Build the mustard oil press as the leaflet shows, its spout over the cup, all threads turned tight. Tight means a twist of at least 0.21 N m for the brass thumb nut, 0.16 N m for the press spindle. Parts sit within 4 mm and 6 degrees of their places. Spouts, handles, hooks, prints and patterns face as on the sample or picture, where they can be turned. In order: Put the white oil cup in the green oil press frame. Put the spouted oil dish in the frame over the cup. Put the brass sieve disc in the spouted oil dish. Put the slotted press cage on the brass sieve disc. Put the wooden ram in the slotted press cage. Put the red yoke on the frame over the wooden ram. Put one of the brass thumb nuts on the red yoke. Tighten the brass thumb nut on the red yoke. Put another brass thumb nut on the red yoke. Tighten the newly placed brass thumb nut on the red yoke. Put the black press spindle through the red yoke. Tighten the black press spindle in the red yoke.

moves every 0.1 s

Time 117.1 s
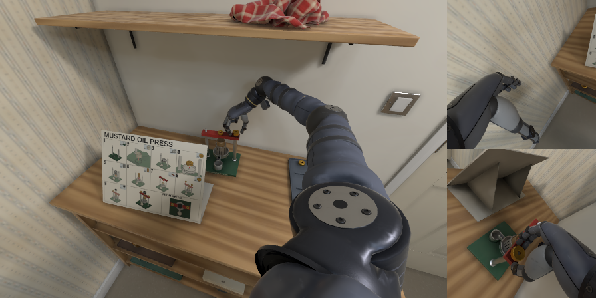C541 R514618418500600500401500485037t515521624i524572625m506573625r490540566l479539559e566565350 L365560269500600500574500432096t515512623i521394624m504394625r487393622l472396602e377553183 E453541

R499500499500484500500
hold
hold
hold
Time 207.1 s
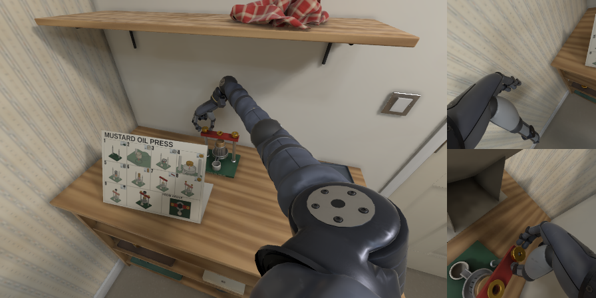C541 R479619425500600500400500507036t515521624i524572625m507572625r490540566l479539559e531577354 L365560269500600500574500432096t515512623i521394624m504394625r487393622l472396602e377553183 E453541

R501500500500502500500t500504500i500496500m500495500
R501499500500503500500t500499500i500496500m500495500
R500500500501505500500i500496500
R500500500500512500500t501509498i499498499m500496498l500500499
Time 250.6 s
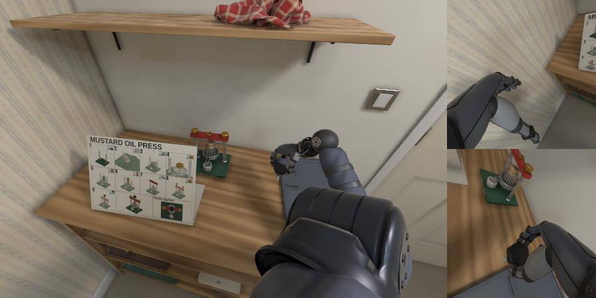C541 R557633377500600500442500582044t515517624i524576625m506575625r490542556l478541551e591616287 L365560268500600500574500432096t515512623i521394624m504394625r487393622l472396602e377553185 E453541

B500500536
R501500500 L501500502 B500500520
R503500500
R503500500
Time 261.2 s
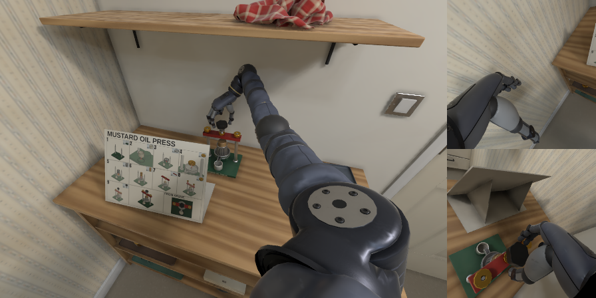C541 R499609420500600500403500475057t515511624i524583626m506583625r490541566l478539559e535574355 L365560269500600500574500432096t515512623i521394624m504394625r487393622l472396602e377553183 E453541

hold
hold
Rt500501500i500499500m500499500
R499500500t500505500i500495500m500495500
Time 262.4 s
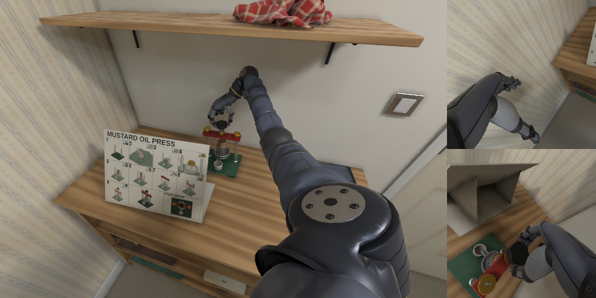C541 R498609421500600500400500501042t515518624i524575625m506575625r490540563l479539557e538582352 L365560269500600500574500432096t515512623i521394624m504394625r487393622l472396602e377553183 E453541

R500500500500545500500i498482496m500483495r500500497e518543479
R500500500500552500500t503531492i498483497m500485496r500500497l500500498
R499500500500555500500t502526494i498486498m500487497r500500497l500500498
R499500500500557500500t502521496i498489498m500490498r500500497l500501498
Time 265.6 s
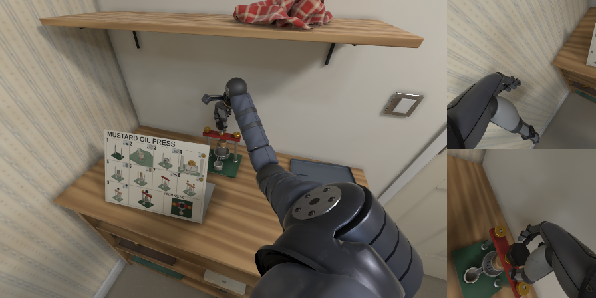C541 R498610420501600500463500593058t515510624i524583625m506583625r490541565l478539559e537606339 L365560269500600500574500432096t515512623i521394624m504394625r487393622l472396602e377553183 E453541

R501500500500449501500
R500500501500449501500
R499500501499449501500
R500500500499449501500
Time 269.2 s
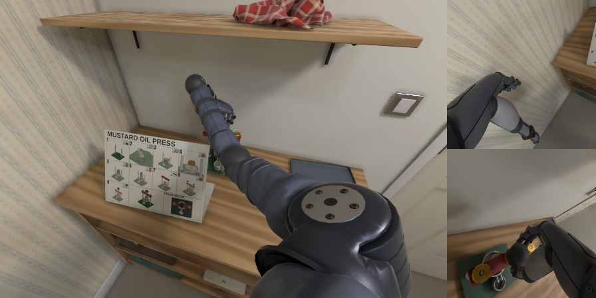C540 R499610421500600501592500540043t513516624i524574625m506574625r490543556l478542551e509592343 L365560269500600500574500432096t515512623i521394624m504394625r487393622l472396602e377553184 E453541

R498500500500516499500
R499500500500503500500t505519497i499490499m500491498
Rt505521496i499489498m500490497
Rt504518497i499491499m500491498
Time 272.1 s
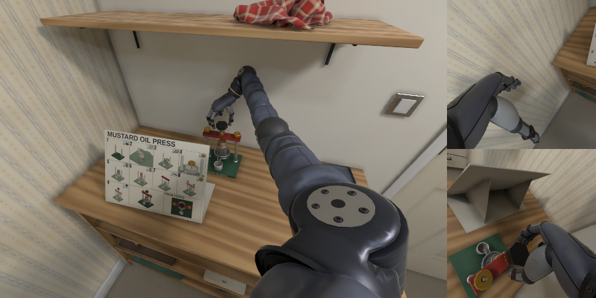C541 R498611420500600500403500478057t515510624i524582626m507583625r490540566l478539560e534575354 L365560269500600500574500432096t515512623i521394624m504394625r487393622l472396602e377553183 E453541

Rt500505500i500495500m500495500
hold
R500499500500501500500t500505500i500495500m500495500
R500499500t500504500i500495500m500495500
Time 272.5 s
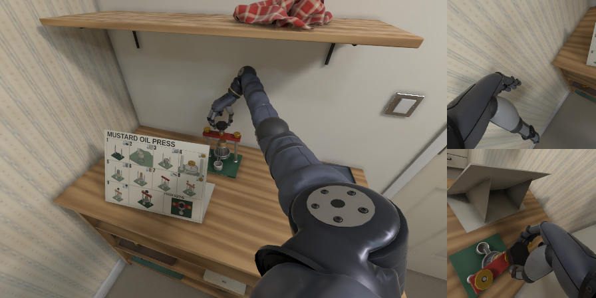C541 R498611420500600500402500478048t515515624i524578626m507578625r490540566l478539560e535575354 L365560269500600500574500432096t515512623i521394624m504394625r487393622l472396602e377553183 E453541

R500500500500502500500t500504500
R500500500500503500500t501507499i499496499m500497499
R501500500500506500500t502521496i498490498m499491497r500500497l501500498
R501500500500513500500t503534491i498484497m499485495
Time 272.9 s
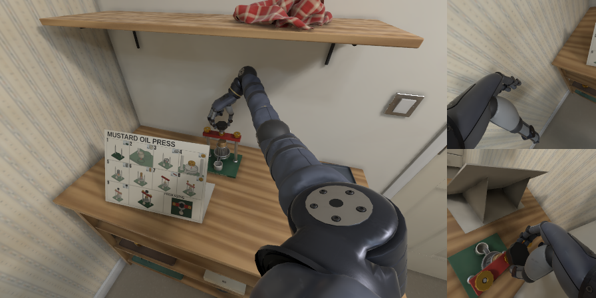C541 R498611420500600500401500483044t515517624i524576625m506575625r490540565l479539559e536578354 L365560269500600500574500432096t515512623i521394624m504394625r487393622l472396602e377553183 E453541

R500500500500523500500t504535490i498482496m499484495r500500497l501500497
R500500500500537500500t503535490i498480496m500483495r500500497e516542482
R500500500500548500500t503530492i498483497m500485496l501500498
R500501500500554500500t502526493i498486497m500487496r500500497l500500498
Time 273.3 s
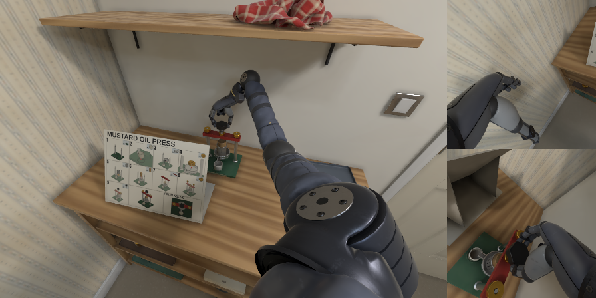C541 R498610420500600500405500532042t515518624i524575626m506575625r490540562l479539556e542593347 L365560269500600500574500432096t515512623i521394624m504394625r487393622l472396602e377553183 E453541

R500501500500555500500t502521496i499489498m500490498l500500498e503533479
R499501500500556500500t501515497i499491498m500493498r500501497l500500498
R499501500500556499500t501512498i499493499m500494499r500501497l500501498
R499501500500556499500t501510499i499494499m500495499l500501498
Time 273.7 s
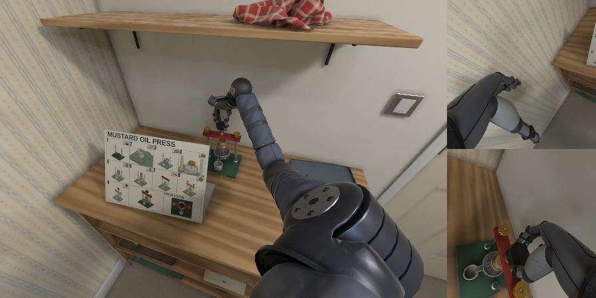C541 R498611421499600500449500586043t514517624i524575625m506575625r490540559l479540554e541605340 L365560269500600500574500432096t515512623i521394624m504394625r487393622l472396602e377553183 E453541

R499501500499556499500t501512499r500501498l500501498
R499501500499557500500t502517497i498491499m500493498
R499501500500557499500t502520496i498490498m500491497r500501499l500501499
R499501500500556499500t503521496m500491498r500502499
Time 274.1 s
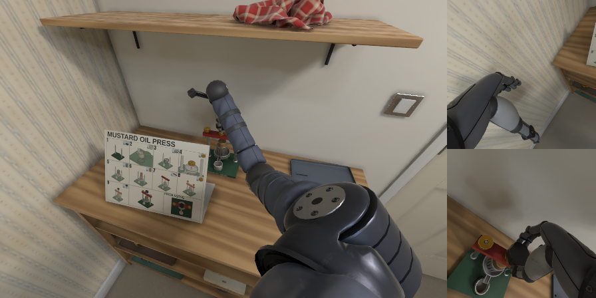C541 R499611421499600501538500592043t514516624i524575625m506574625r490541556l478541551e527605340 L365560269500600500574500432096t515512623i521394624m504394625r487393622l472396602e377553183 E453541

R499501501499556499500
R499500501499555499500
R499500500499552499500
R499500500499534499500
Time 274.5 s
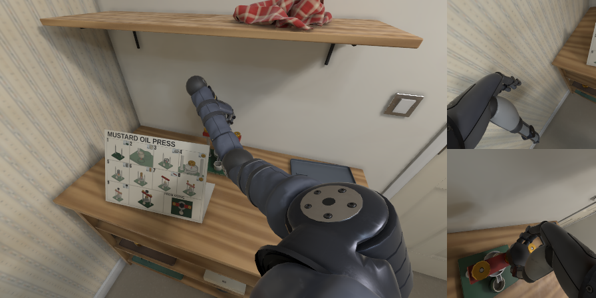C540 R499611421499600501593500538043t513517624i524575625m506575625r490543556l478542551e510592343 L365560269500600500574500432096t515512623i521394624m504394625r487393622l472396602e377553183 E453541

R499500500499514499500t504520496
hold
hold
R499500501500499501500t503515498i499492499m500493498
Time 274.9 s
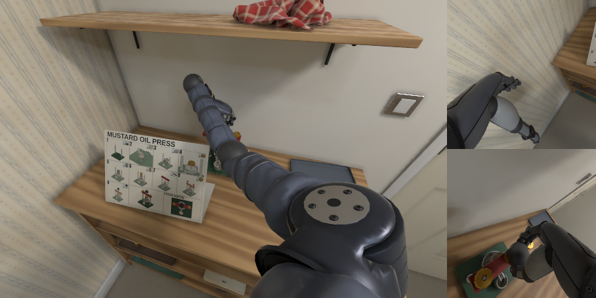C541 R498611420500600500597500526043t514517624i524575625m506575625r490543556l478542551e507588344 L365560269500600500574500432096t515512623i521394624m504394625r487393622l472396602e377553183 E453541

R499500501500497500500t501506500i500497500m500497500
R499500501500493500500t500499500i500501500m500501500
R499500501499487500500t500498500i500502500m500502500
R500501501499473501500t500497500i500503500m500503500
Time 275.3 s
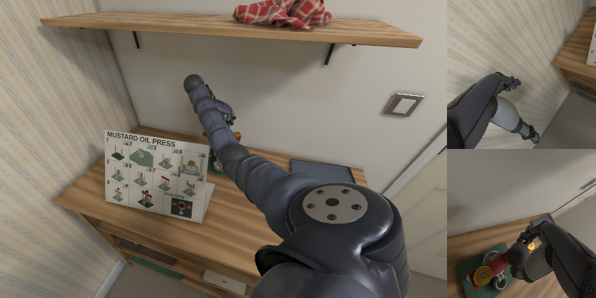C541 R498611421500600500594500535047t514515624i524577625m506577626r490543556l478542551e509591344 L365560269500600500574500432096t515512623i521394624m504394625r487393622l472396602e377553183 E453541

R500501500500458501500t500496500i500504500m500503500
R501500499500451500500t500496500i500505500m500506500r500499502l500500502
R501499499500450500500m500504500r500498506l500499503
R501500500500449500500t501499500r500499504
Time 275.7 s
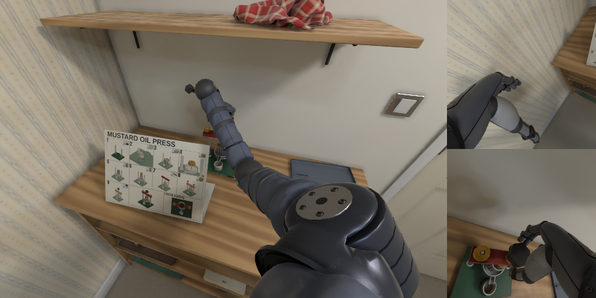C541 R498611420500600500552500585056t514511624i524582625m506583626r490542558l478541553e521603340 L365560269500600500574500432096t515512623i521394624m504394625r487393622l472396602e377553183 E453541

R500500500500449500500r500499503l501498505
R500500500500450501500r500498504l501499503e536506499
R500500500500450501500l500500503
R501500500500450501500l500500502
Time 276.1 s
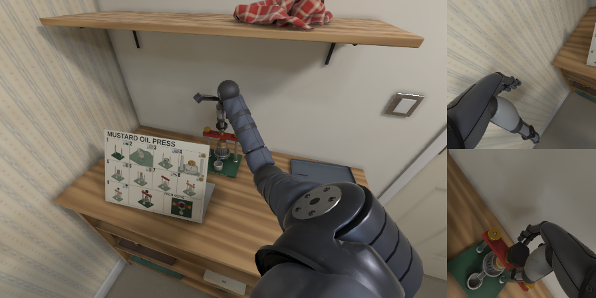C541 R498611420501600500480500598057t515511624i524583625m506583626r491539564l478540557e536606339 L365560269500600500574500432096t515512623i521394624m504394625r487393622l472396602e377553183 E453541

R501500500499450501500r500500502l501499502
R501500501499449501500r500501502l501499502
R500500501499449501500
R500500500500450501500
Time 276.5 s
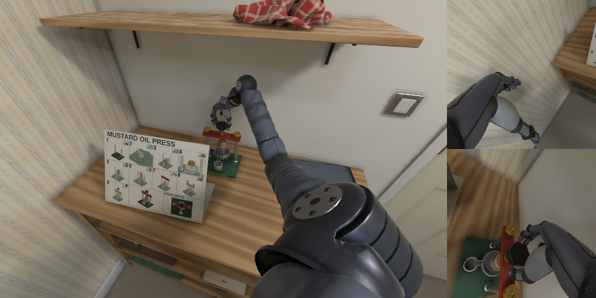C541 R498611421501600500425500566057t515511624i524583625m506583626r491540566l479539559e543599343 L365560269500600500574500432096t515512623i521394624m504394625r487393622l472396602e377553183 E453541

R500500500500451501500
R500499500500454501500
R500499500500458501500
R500499499500468500500
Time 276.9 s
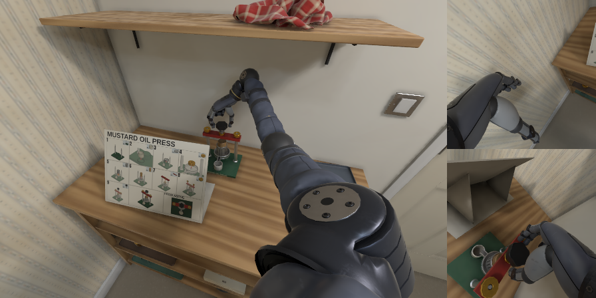C541 R498611421500600500400500496057t515511624i524583625m506583626r491540566l479539560e538583352 L365560269500600500574500432096t515512623i521394624m504394625r487393622l472396602e377553183 E453541

R500499499500483500500
hold
hold
hold
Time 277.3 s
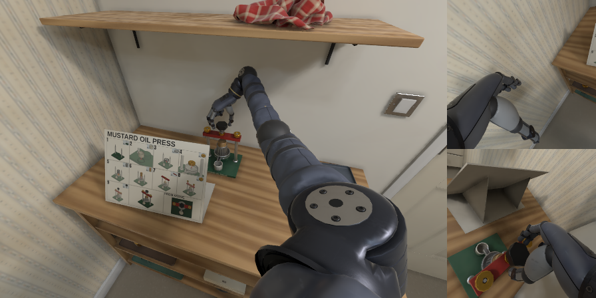C541 R498611420500600500402500481057t515511624i524583625m506583626r491540566l479539560e536577354 L365560269500600500574500432096t515512623i521394624m504394625r487393622l472396602e377553183 E453541

hold
Rt500503500i500497500m500496500
R500500500500501500500t500505500i500495500m500494500
Ri500495500
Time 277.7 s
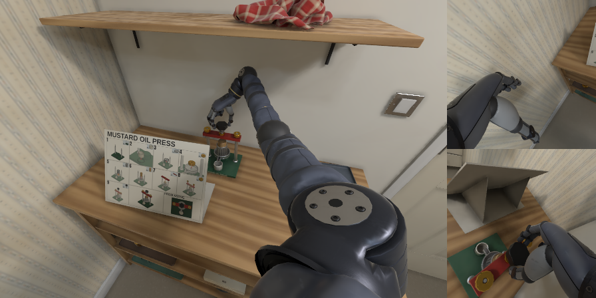C541 R498611420500600500402500482050t515514625i524579625m506578626r491540566l479539560e536577354 L365560269500600500574500432096t515512623i521394624m504394625r487393622l472396602e377553183 E453541

R501500500500502500500t500504500i500495500m500495500
R500500500500503500500t500499500i500495500
R500500500500505500500t501512498i499494499m500493498r500500499l500500499
R500500500500512500500t502527494i498488498m500487496r500500497l500500497
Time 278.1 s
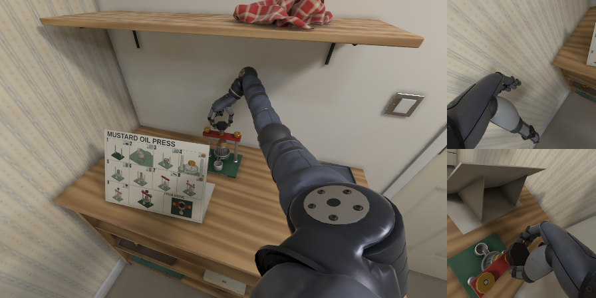C541 R498611420500600500401500488045t515516624i524575625m506575626r491540566l479539559e537579353 L365560269500600500574500432096t515512623i521394624m504394625r487393622l472396602e377553183 E453541

R501500500500522500500t504538489i498484496m500483494
R500500500500536500500t503535490r500500497l501500497e515539483
R500500500500548499500i498483496m499483494r500500497l501501497
R500500500500554500500t503530492i498485497m499485495
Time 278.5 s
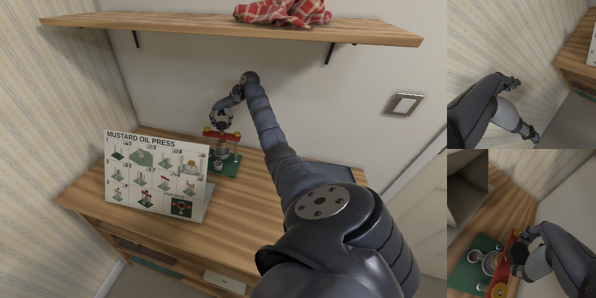C541 R498611420501600500410501543043t515517624i524575625m506575625r491540561l479540555e542594347 L365560269500600500574500432096t515512623i521394624m504394625r487393622l472396602e377553183 E453541

R500500500500556500500t502525495i499488498m500487497r499500497l500500498e503532479
R500501500500556500500t502520496i499490498m500490497r499500497l500500498
R499501500500556500500t501516497i499492499m500491498l500500498
R499501500500556499500t501512498i499494499m500493498r500501498l500501498
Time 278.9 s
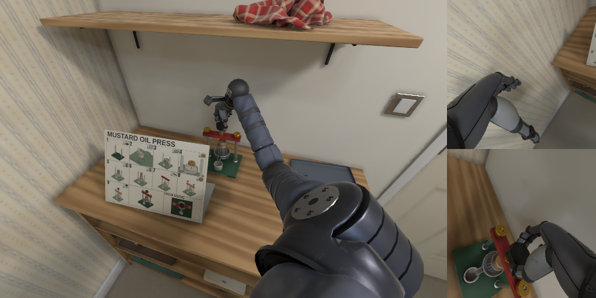C541 R498611420500600500460500592044t515517624i524575625m506575625r490540559l479540553e541605340 L365560269500600500574500432096t515512623i521394624m504394625r487393622l472396602e377553183 E453541

R499501500500556499500t501511499m500494499
R499501500499555499500t501515498i499493499m500492498l500501499
R499501500499555500500t502521496i499491498m500490497r500501499l500501499
R499501500500556499500t502523495i499490498m500489497
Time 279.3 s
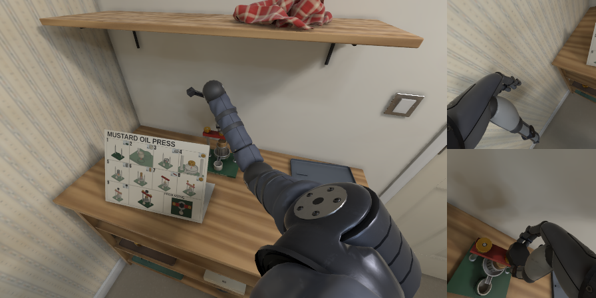C541 R499611420499600500548500588044t514516624i524575625m506574625r490541557l478541551e527604340 L365560269500600500574500432096t515512623i521394624m504394625r487393622l472396602e377553183 E453541

R499500500500556499500r500501499
R499500501499555499500t503524495r500502499
R499500501499551499500
R499500500499533499500
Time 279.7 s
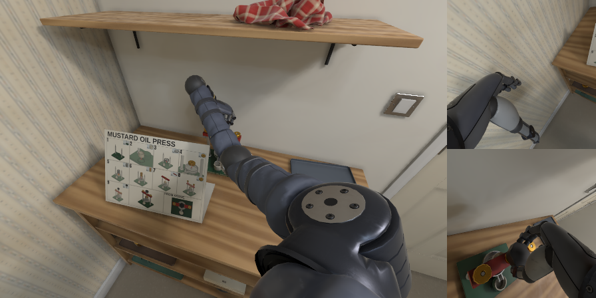C540 R499611421500600501595500531043t513517624i524575625m506575625r490543556l478541551e510592344 L365560269500600500574500432096t515512623i521394624m504394625r487393622l472396602e377553183 E453541

R499500500499513500500t505523496
hold
hold
Rt503517497i499492499m500491498
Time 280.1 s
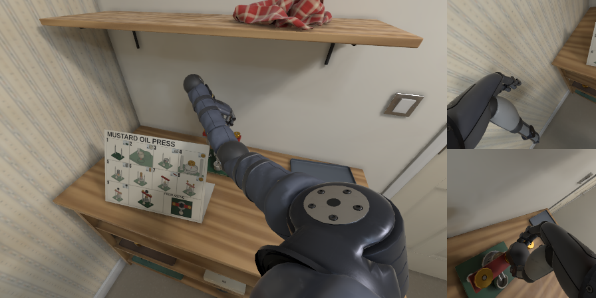C541 R498611420500600500597500526043t514517624i524575625m506575625r490543556l478541551e507588344 L365560269500600500574500432096t515512623i521394624m504394625r487393622l472396602e377553183 E453541

R499500501500497500500t501506499i500497499m500497499
R499500501500493500500t499499500i500501500m500501500
R499500501499487500500t499498500i500502500m500502500
R500500501499470500500t500497500i500503500m500503500
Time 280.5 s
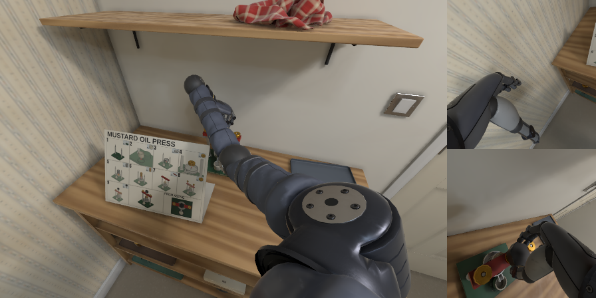C541 R498611421500600501594500535047t514515624i524577625m506577626r490543556l478541551e509591344 L365560269500600500574500432096t515512623i521394624m504394625r487393622l472396602e377553183 E453541

R500501501499454500500t500496500i500503500m500504500
R500500499500446500500t501495500i500505500m500506500r500499502l501498502
R501499499500444501500t501497500m500504500r500498506l500498505
R501499499500444501500t501499500r500499504l500498505
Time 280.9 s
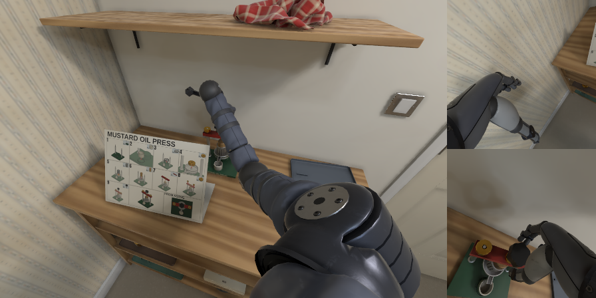C541 R498611420500600500546500589057t514510624i524582625m506583626r490542558l479540553e523604339 L365560269500600500574500432096t515512623i521394624m504394625r487393622l472396602e377553183 E453541

R501500500500444501500r500499502
R500500501500444501500r500498503e539502501
R500500501500444501500r500498504l501500502
R501499500500444501500
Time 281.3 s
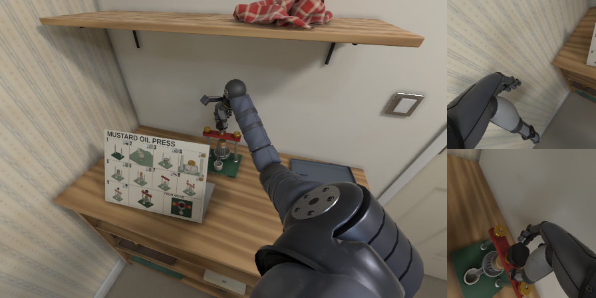C541 R498611420501600501457500590058t515510624i524583625m506583626r491539564l479539557e539606339 L365560269500600500574500432096t515512623i521394624m504394625r487393622l472396602e377553183 E453541

R501499500499444501500
R500499500499444501500r500501501l500500502
R499500500499445501500r500501501
R500500500499449501500
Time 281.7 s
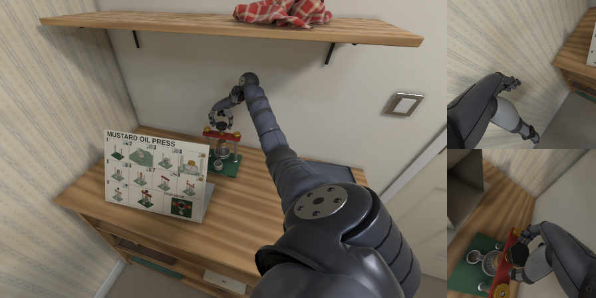C541 R498611420501600500405501531058t515510624i524583625m506583626r491540565l479539559e543595346 L365560269500600500574500432096t515512623i521394624m504394625r487393622l472396602e377553183 E453541

R500499500500453501500
R500498500500464501500
R500499500500482501500
hold
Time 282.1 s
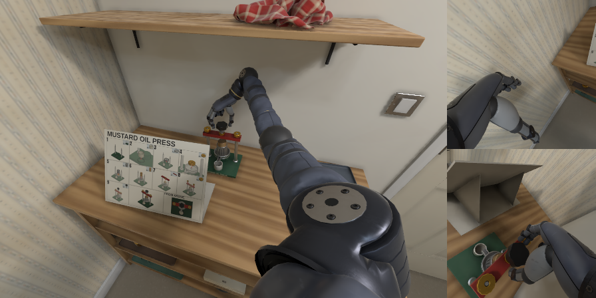C541 R498611421500600500400500490058t515510624i524583625m506583626r491540566l479539560e538581353 L365560269500600500574500432096t515512623i521394624m504394625r487393622l472396602e377553183 E453541

R501500499
hold
hold
Rt500505500i500495500m500495500
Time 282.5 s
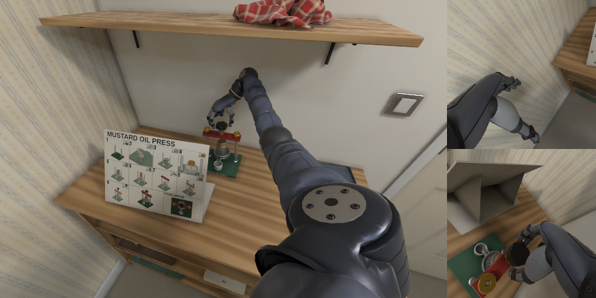C541 R498611420500600500400500490057t515510624i524582625m506583626r491540566l479539560e538581352 L365560269500600500574500432096t515512623i521394624m504394625r487393622l472396602e377553183 E453541

R500500500500501500500
Rt500505500i500495500m500495499
R500500500500501500500t500504500i500495500m500495499
R500500500500503500500t500504500m500496500
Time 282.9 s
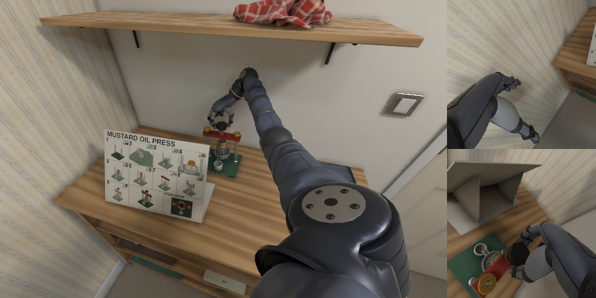C541 R498611420500600500400500492046t515515624i524577625m506576625r491540566l479539560e538582352 L365560269500600500574500432096t515512623i521394624m504394625r487393622l472396602e377553183 E453541

R500500500500505500500t501505500i499498500m500498500
R500500500500512500500t502520497i499492499m500492498r500500498l500501498
R500500500500522500500t503533491i498485497m500486495r500500497l501500497
R500500500500536500500t504536489i498483496m500484495l501500497e512534483
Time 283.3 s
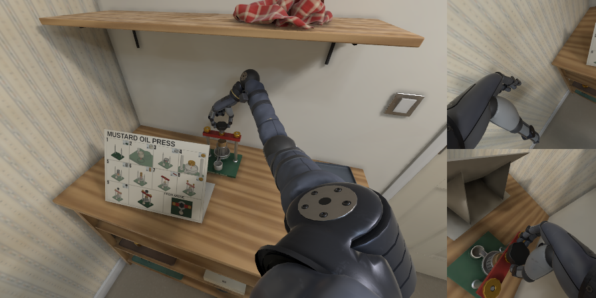C541 R498611420500600500401500516043t515518624i524576625m506575625r491540563l479539557e541588350 L365560269500600500574500432096t515512623i521394624m504394625r487393622l472396602e377553183 E453541

R500500500500547500500t503535489i498481496m500483495r500500497l501501497
R500500500500552500500t503531491i498483496m499484495r500500497l501500498
R499500500500554500500t502526493i498486497m499487496l500500498e499528482
R499501500500554500500t502520495i498489498m500490497r499500497l500500498
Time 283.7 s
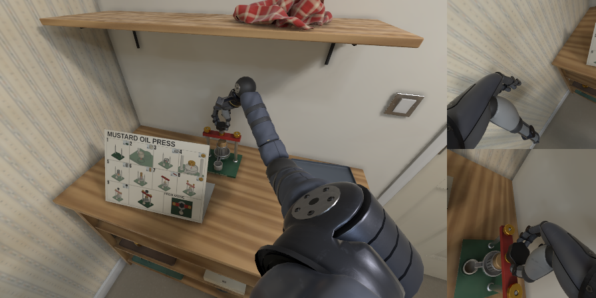C541 R498611420500600500440500580043t515518624i524575625m505575625r491540560l479539554e544602342 L365560269500600500574500432096t515512623i521394624m504394625r487393622l472396602e377553183 E453541

R499501501500554500500t501516497i499491499m501492498l500500498
R499500501499554499500t501513498i499493499m500494499r500501497l500501498
R499500500499554499500t501513498r500501498l500501498
R499501500500554499500m500494499
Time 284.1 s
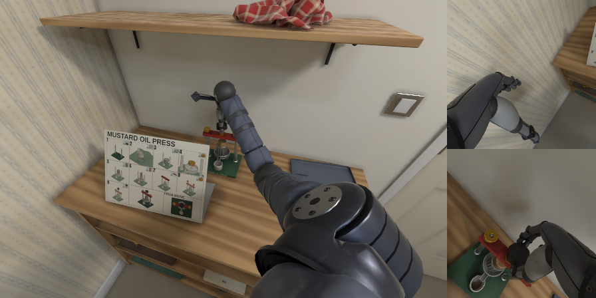C541 R498611420499600500514500599044t514516624i524575625m506575625r490541557l479541552e535606339 L365560269500600500574500432096t515512623i521394624m504394625r487393622l472396602e377553183 E453541

R499501500500554499500t502518497i499492499m500493498r500501499l500501499
R499500500499554499500t503522496i499490499m500491498
R499500500499554499500t503524495i499489498m500490497r500502499
R499500501499554499500
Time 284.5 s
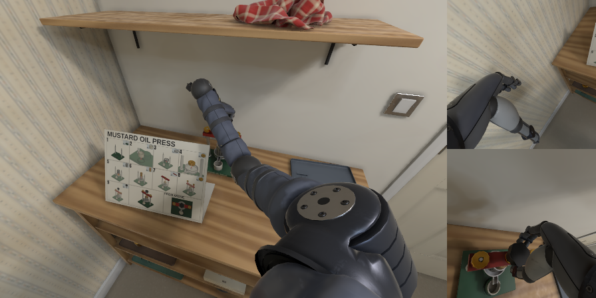C541 R499611421499600501580500560043t513517624i524575625m506574625r490542556l478541551e518600341 L365560269500600500574500432096t515512623i521394624m504394625r487393622l472396602e377553183 E453541

R499500500499550499500t504522496i498490498m500491498
R499500500499532499500t505520496i498491498m500492498r499501500
R499500500
Rt505519497i499491499
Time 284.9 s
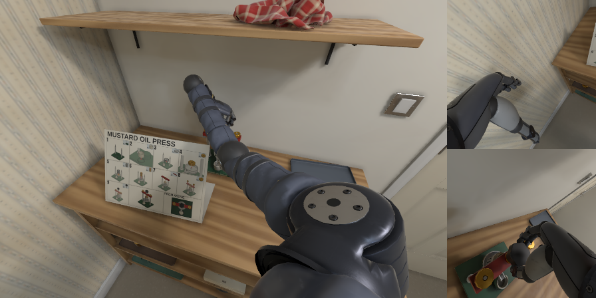C541 R498611420500600501597499526043t514517624i524575625m506575625r490543556l478541551e507588344 L365560269500600500574500432096t515512623i521394624m504394625r487393622l472396602e377553183 E453541

Rt504520497
Rt503516498i499492499m500493499
Rt501505499i500497499m500498499
R499500501499497501500t500499500i500501500m500501500
R499500501499493501500t500498500i500502500m500502500
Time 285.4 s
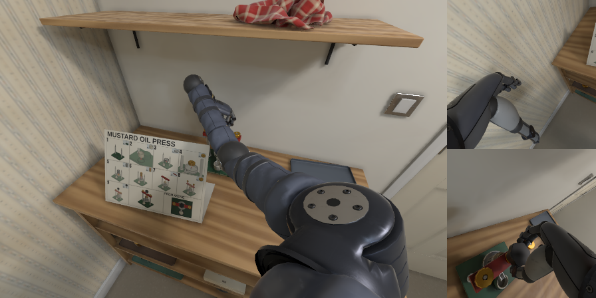C541 R498611421500600501596500527045t514516624i524576625m505576625r490543556l478541551e508589344 L365560269500600500574500432096t515512623i521394624m504394625r487393622l472396602e377553183 E453541

R500500500499487500500t500497500i500503500m500503500
R500500500499471500500t500496500i500504500m500504500
R500501500500455500500t500495500i500505500m500506500r500498503l500500503
R501500499500447500500t501497500m501504500r500499503l500499503
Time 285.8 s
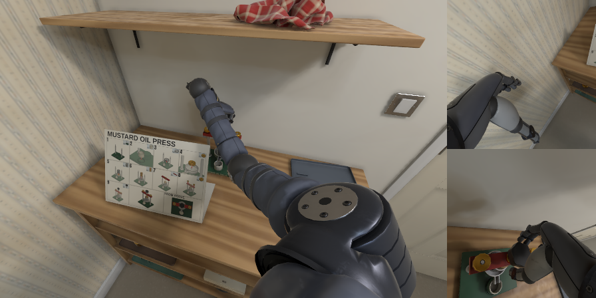C541 R498612421500600500578500563054t514512624i524581625m505581625r490543557l478541552e516598341 L365560269500600500574500432096t515512623i521394624m504394625r487393622l472396602e378553183 E453541

R501499499500445500500r500498506l501498506
R501499500500445501500r500499504e543517494
R500500500500445501500l500500503
R500499500500446501500r500500502l500500502
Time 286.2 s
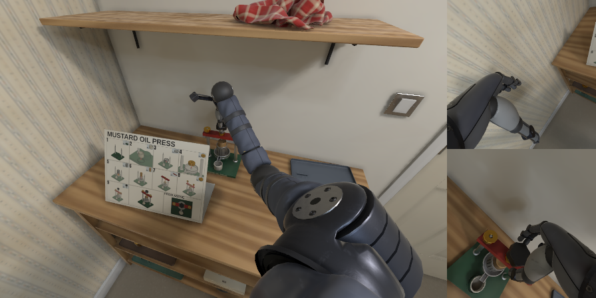C541 R498612420501600500499500600057t515510624i524583625m506583625r490541563l478540558e532606339 L365560269500600500574500432096t515512623i521394624m504394625r487393622l472396602e377553183 E453541

R500499500499446501500r500500502
R500499501499445501500r500500502
R501500501500445501500r500500502l501500501
R501500500500446502500
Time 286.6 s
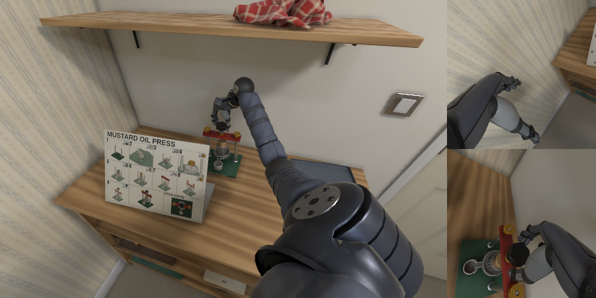C541 R498612420501600500435501576057t515510624i524583625m506583625r490541565l478539559e543602341 L365560269500600500574500432096t515512623i521394624m504394625r487393622l472396602e377553183 E453541

R500499500499446502500
R500499500499446501500
R500498500500449501500
R500498500500467501500
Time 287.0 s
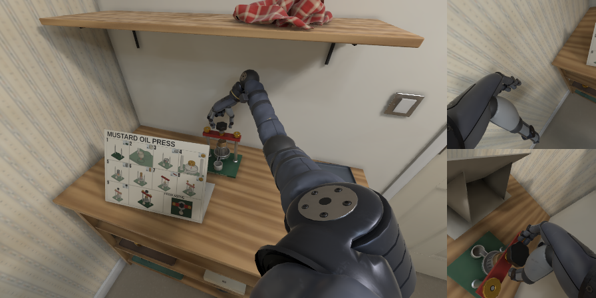C541 R498611420500600500400500502057t515510624i524583625m506583625r490541566l479539560e541587350 L365560269500600500574500432096t515512623i521394624m504394625r487393622l472396602e377553183 E453541

R500499500500487501500
hold
hold
hold
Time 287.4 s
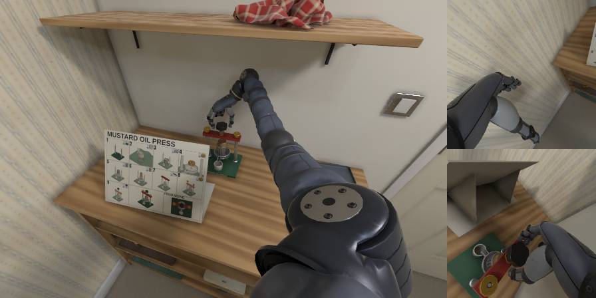C541 R498611420499600500400499497057t515510624i524583625m506583625r490541566l479539560e539584352 L365560269500600500574500432096t515512623i521394624m504394625r487393622l472396602e377553183 E453541

hold
Rt500505500i500495500m500495500
R499500500500501499500
Rt500505500i500495500m500495500
